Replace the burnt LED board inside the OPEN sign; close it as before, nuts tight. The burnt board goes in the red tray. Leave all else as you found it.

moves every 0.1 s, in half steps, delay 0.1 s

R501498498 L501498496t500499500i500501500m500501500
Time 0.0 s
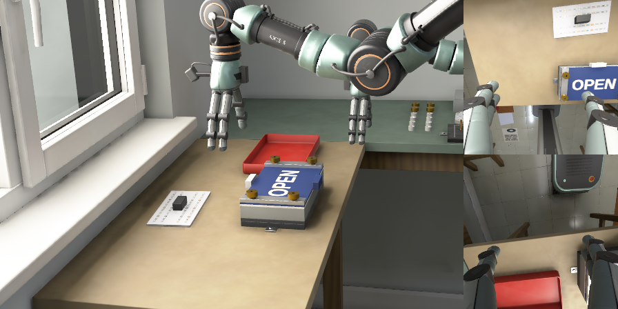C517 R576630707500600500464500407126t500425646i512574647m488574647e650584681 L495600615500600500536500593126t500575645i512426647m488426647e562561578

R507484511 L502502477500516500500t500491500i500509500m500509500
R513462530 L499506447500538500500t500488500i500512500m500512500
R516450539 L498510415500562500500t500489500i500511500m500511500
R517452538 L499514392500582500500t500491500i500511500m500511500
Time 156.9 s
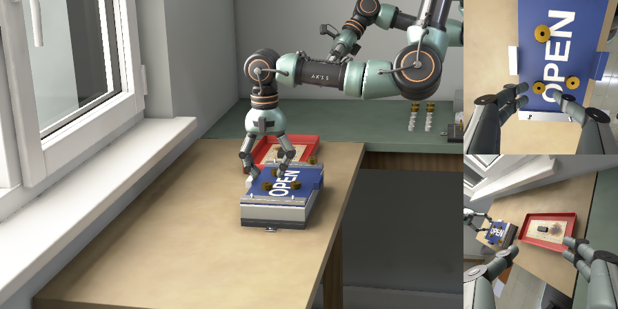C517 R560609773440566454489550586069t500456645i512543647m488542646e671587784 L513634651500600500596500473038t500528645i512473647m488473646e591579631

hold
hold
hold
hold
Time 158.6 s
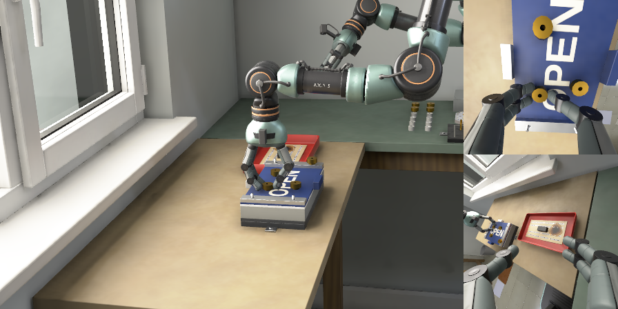C517 R560609773440566454489550586069t500456645i512543647m488542646e671587784 L514641651500600500596500473020t500519645i512483647m488480646e591580634

L502498501500496500500t500501500m500504501
Lt500497499i500502499m500501500
L502496501500498500500t500490497i500507498m500503499
L502480501t500488496i500509498m500504498
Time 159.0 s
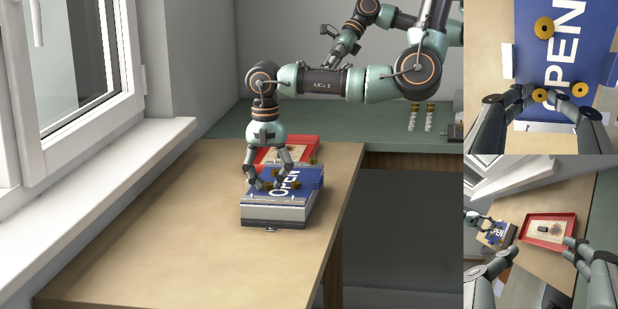C517 R560609773440566454489550586069t500456645i512543647m488542646e671587784 L514641651500600500597500475019t500519646i512483647m488483647e591580634

L500464500500492500500t500491497i500507498
L496466492500456500500t500491497i500508498m500506498
L493478485500418500500i500508497
L489490477500400500500i500509497m500507498
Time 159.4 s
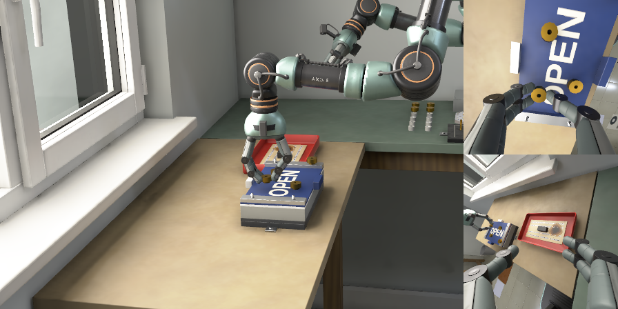C517 R560609773440566454489550586069t500456645i512543647m488542646e671587784 L513636651500600500599500490016t500516645i512483647m488483647e590579632

L485496469500398500500t500490496i500510496m500508497
L480498466500394500500t500489495i500511496m500509496
L478498465500396500500t500488495
L482498466500396500500
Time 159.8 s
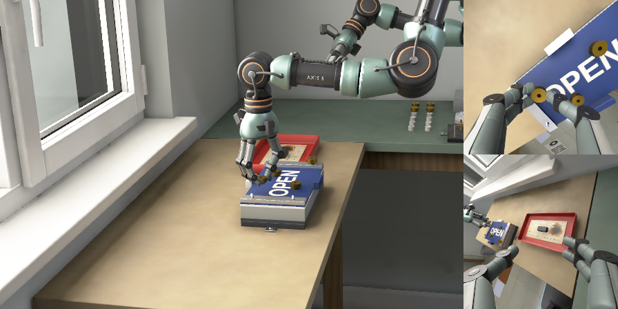C517 R560609773440566454489550586069t500456645i512543647m488542646e671587784 L509635644500600500579500561015t500516645i512484646m488483646e587576629

L483498469499396502500m500508497
L486502474499396502500
L491506482500404500500
L497504490500440500500
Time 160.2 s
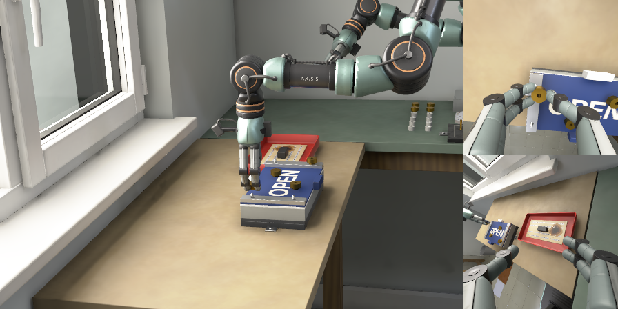C517 R560609773440566454489550586069t500456645i512543647m488542646e671587784 L505635638500600500513500599015t500516645i512484646m488483646e584574627

L501500498499480502500
Lt500490496i500509497m500507498
L502496501t500492497i500508497m500505498
hold
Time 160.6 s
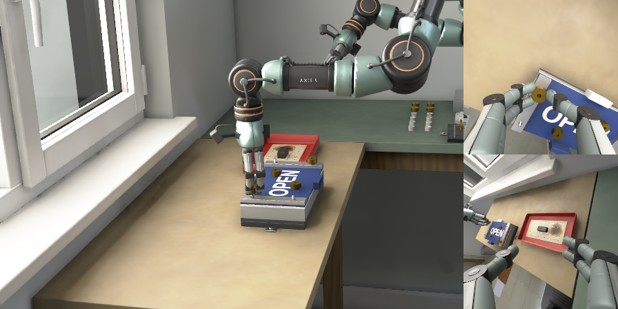C517 R560609773440566454489550586069t500456645i512543647m488542646e671587784 L504636636500600500486500599015t500516645i512484646m488483646e584573627

L502498501
L501502503
L503506503
L504506501500510500500
